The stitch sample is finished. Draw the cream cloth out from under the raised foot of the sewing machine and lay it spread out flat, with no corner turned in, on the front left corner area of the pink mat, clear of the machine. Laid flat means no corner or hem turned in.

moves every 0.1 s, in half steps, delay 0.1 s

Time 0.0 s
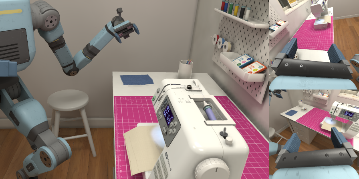C526 R420567415582521553557474422094e311622364 L499580572535515408413542474094e412644613

hold
L500504488504498498500
L502510469509498494497
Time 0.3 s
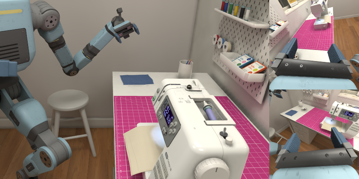C526 R420567415582521553557474422094e311622364 L499580572536516408413542474094e412644613

L505518442515496490500
L507526418523492486497
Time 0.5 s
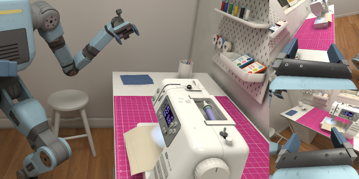C526 R420567415582521553557474422094e311622364 L500581567537519409415546475091e412644613

L507530406526490483500
L507532399529490483500
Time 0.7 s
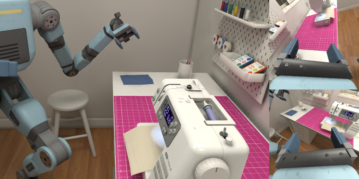C526 R420567415582521553557474422094e311622364 L500584557541525412418553476088e412645612

L505532398529490483500
L505530398528490484496
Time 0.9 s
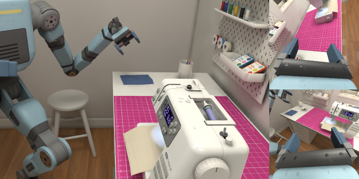C526 R420567415582521553557474422094e311622364 L501588546546531417423561480088e414644612

L505530398528490484500e543500486
L504530397526490483497e549504476
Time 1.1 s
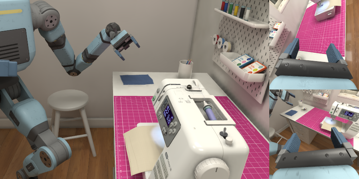C526 R420567415582521553557474422094e311622364 L502592535551537423427567484084e417644612

L502530396525488485500
L501530398524488487500
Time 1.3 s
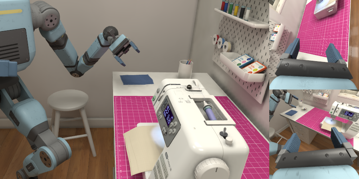C526 R420567415582521553557474422094e311622364 L502595524557541429433573488081e422644609

L498530398524488487500
L498530398523488488495
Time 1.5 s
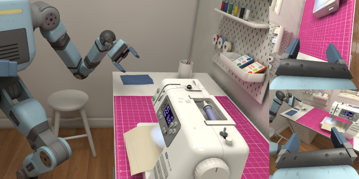C526 R420567415582521553557474422094e311622364 L502598512562544435437577492081e429645604

L496530397521486489500
L495530396521486489500
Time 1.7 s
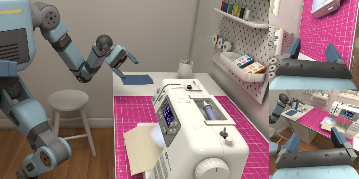C526 R420567415582521553557474422094e311622364 L502602501567547443441580496076e435647596

L491528399520486491500e531518398
L488528399519486492495e525514396
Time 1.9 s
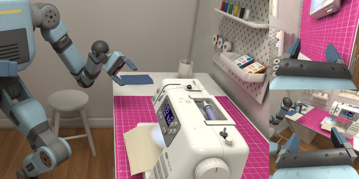C526 R420567415582521553557474422094e311622364 L501605490572548450444583499076e439650585

L487528398516484493500e513514393
L485528400513484494500e502510392
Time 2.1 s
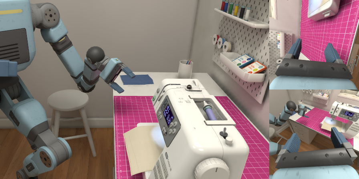C526 R420567415582521553557474422094e311622364 L500608479576549458447585501071e442651573

L483528401512482496500e497508393
L478528400511480497495e492504393
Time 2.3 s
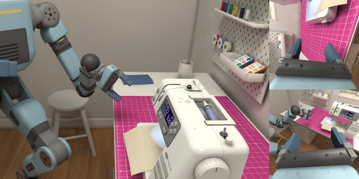C526 R420567415582521553557474422094e311622364 L498611468580549466449586502071e443653561

L476526401508480498500e486498396
L475526403507480497500e482494398
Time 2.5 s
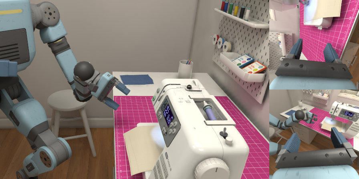C526 R420567415582521553557474422094e311622364 L496615457583549474449586501066e442653549

L476526404507480497500e479490399
L477528402505478499495e479484399
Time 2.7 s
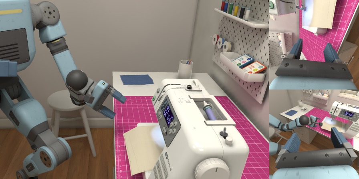C526 R420567415582521553557474422094e311622364 L493618446586549482450587500066e440652538

L480528402505478499500e457482393
L483528401508480498497e448478389
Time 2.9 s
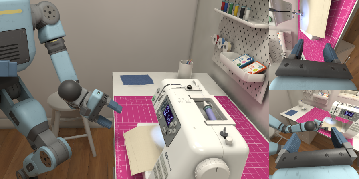C526 R420567415582521553557474422094e311622364 L491621435587548491451587497061e438651526

L489528402508480498500e466466398
L500526407505480499500e488456408
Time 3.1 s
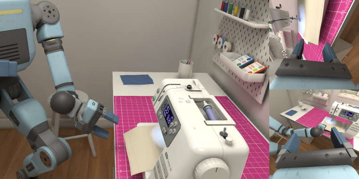C526 R420567415582521553557474422094e311622364 L489624424588548500452588497058e432648514

L510522425504484500500
L514518450503490499500
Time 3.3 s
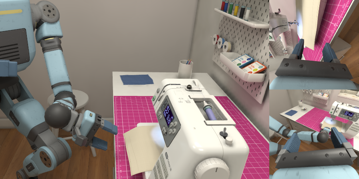C526 R420567415582521553557474422094e311622364 L490626414588547508453588495058e430643503

L514510473
L510504492499498502497
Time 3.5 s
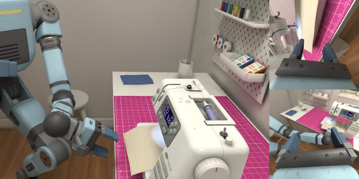C526 R420567415582521553557474422094e311622364 L491628409588546511454589494058e430639497

L503502499501500503497
hold
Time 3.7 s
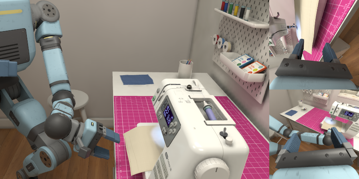C526 R420567415582521553557474422094e311622364 L492628409588547511453588494057e430638496

L502500501500500500500
L502500501
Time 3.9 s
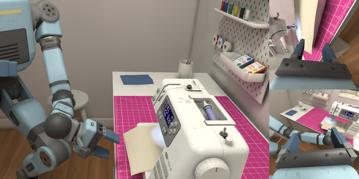C526 R420567415582521553557474422094e311622364 L491628409587547511453588494055e430638496

hold
hold
L517502503
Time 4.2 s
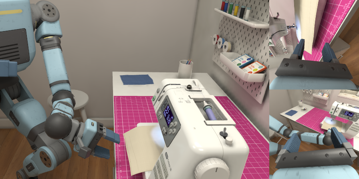C526 R420567415582521553557474422094e311622364 L492628409587547511453588494055e430638496

L536506506500500500495
L550508507
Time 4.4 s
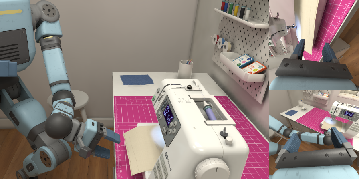C526 R420567415582521553557474422094e311622364 L493628409587547511453588494055e431638496

L552508506500500500493
L548506506
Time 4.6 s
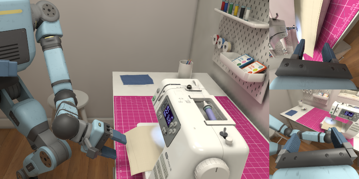C526 R420567415582521553557474422094e311622364 L498629410587547512453588494050e433637497

L539506505
L522502502
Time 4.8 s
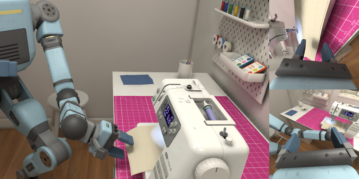C526 R420567415582521553557474422094e311622364 L504630411587547512453588494048e436637497

L506500501
hold
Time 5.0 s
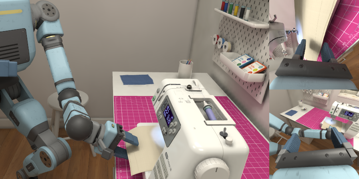C526 R420567415582521553557474422094e311622364 L507630411587547511453588494048e437636497

L500500500500500500460
L500500500500500500460
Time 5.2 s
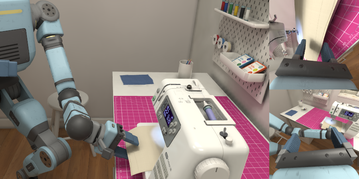C526 R420567415582521553557474422094e311622364 L507630411587547511453588494048e437636497

L500500500500500500460
L500500500500500500475
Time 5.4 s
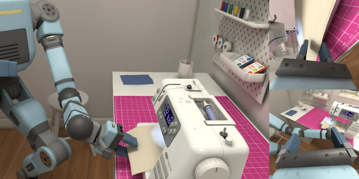C526 R420567415582521553557474422094e311622364 L507630411587547511453588494025e437636497

hold
hold
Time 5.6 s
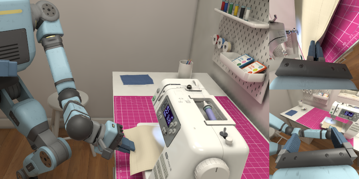C526 R420567415582521553557474422094e311622364 L507630411587547511453588494002e437636497

hold
hold
L480498498
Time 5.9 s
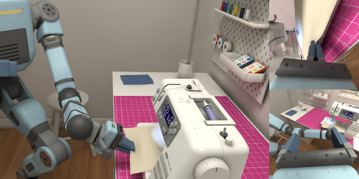C526 R420567415582521553557474422094e311622364 L507630411587547511453588494002e437636497

L458492496e487504499
L441486493
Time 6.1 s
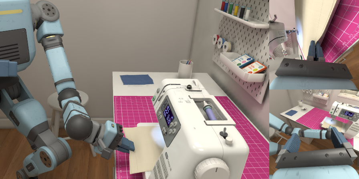C526 R420567415582521553557474422094e311622364 L505630411587547511453588494002e436636497

L436480494
L441468502499500502500
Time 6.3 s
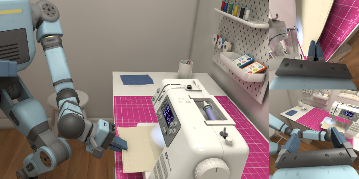C526 R420567415582521553557474422094e310622364 L499629410587547511453588494002e434637497

L454450510500500504500
L482430522501502505500e505496496
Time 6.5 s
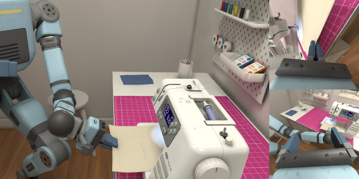C526 R420567415582521553557474422094e311622364 L492625410587548511453588494002e431638496

L506416532500502507500e523490497
L523408539499502509500e529484494
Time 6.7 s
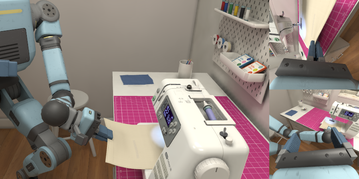C526 R420567415582521553557474422094e311622364 L489618412586549510451587494002e431638496

L527408540499504509500e530478493
L528412538499504506500e533476492
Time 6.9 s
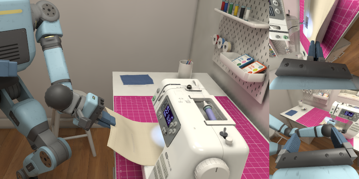C526 R420567415582521553557474422094e311622364 L492608416585552509448585495002e434636495

L528420535499502506500e532476489
L521438527
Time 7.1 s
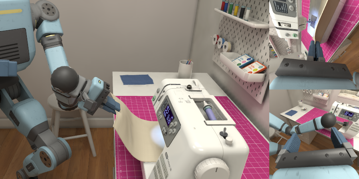C526 R420567415582521553557474422094e310622364 L495598421583555507445584495002e437633494

L513458517501500503500
L506480509501500503500
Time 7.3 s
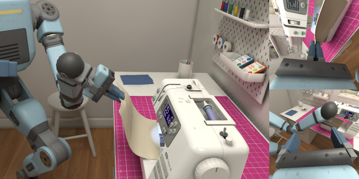C526 R420567415582521553557474422094e311622364 L497591424582556507444583495002e440631493

L502494504
hold
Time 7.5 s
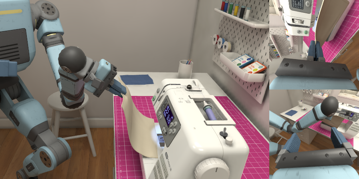C526 R420567415582521553557474422094e311622364 L498588425582557507443582495002e441630492

hold
hold
L498502520
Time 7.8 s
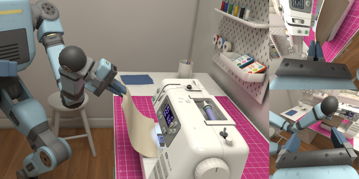C526 R420567415582521553557474422094e311622364 L498588425582557507443582495002e441630492

L497500543
L495500570e488532532
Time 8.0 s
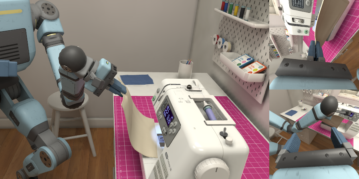C526 R420567415582521553557474422094e311622364 L498588427582557507443582495002e441631493

L493502589e468542534
L492502603e449546530
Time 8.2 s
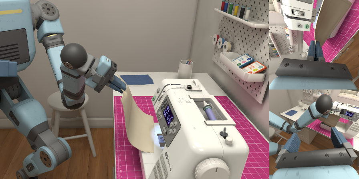C526 R420567415582521553557474422094e311622364 L497588434582557506443582495002e440634497

L492500607e461542537
L493500608e464536537
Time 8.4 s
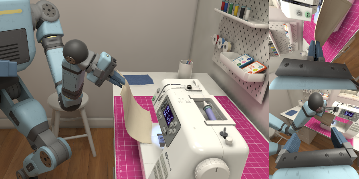C526 R420567415582521553557474422094e311622364 L496588445582557506443582495002e435639500

L496500607e462534533
L501502606e472530535
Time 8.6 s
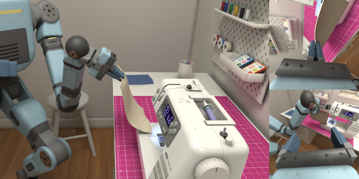C526 R420567415582521553557474422094e310622364 L496588457582557506443582495002e431643505

L513502606e470524526
L530502605e483516525
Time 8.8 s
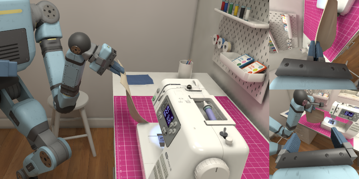C526 R420567415582521553557474422094e311622364 L496588468582557506443582495002e428647508

L544500597e511512532
L563502582e535506535
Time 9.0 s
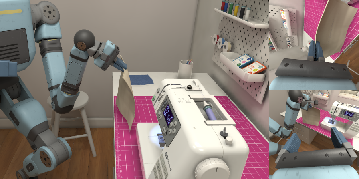C526 R420567415582521553557474422094e311622364 L499588480582557506443582495002e425649511

L580502569e544500531
L592502553e551492524
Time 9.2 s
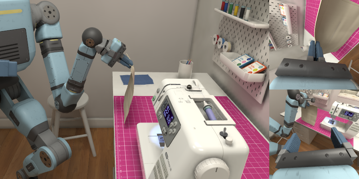C526 R420567415582521553557474422094e310622364 L505588489582557506443582495002e429650515

L598502538e554486519
L604502525e556480512
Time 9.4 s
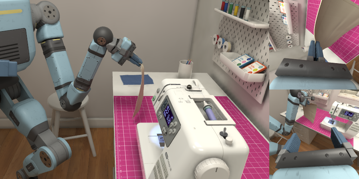C526 R420567415582521553557474422094e311622364 L515589496582557507443582495002e434649518

L606502515e556476508
L606502510e557474506
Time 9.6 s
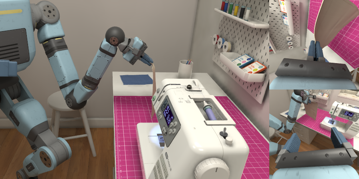C526 R420567415582521553557474422094e311622364 L527589499582557507443582495002e441647519

L606502506e557472506
L606504506e554468507
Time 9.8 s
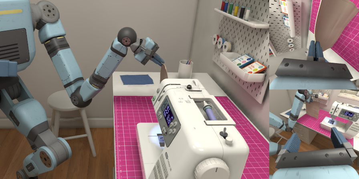C526 R420567415582521553557474422094e311622364 L538589500582557507443582495002e447644520

L601510507e549470508
L570536505
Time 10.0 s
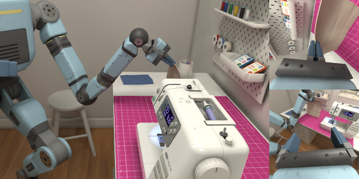C526 R420567415582521553557474422094e311622364 L550589501582557507443582495002e453640521

L529560499
L483572494
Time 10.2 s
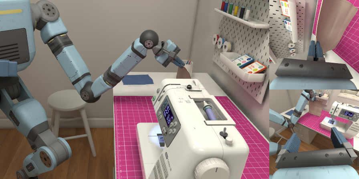C526 R420567415582521553557474422094e310622364 L558593502582557507443582495002e456639522

L448570494e435546519
L431566494e424548522
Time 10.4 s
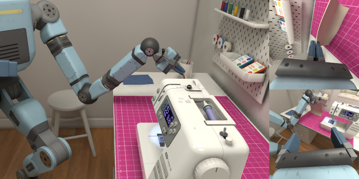C526 R420567415582521553557474422094e310622364 L557601501582557507443582495002e451643523

L429566494e420544520
L430566493e427542533
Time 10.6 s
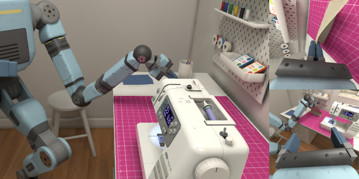C526 R420567415582521553557474422094e311622364 L550608501582557507443582495002e443648526

L430566493e436538555
L429564494e435532554
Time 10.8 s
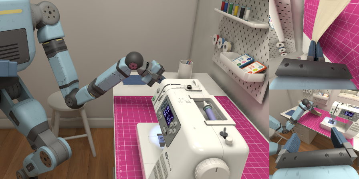C526 R420567415582521553557474422094e311622364 L542615500582557507443582495002e434653529

L429560494e434528551
L433554495e439522543
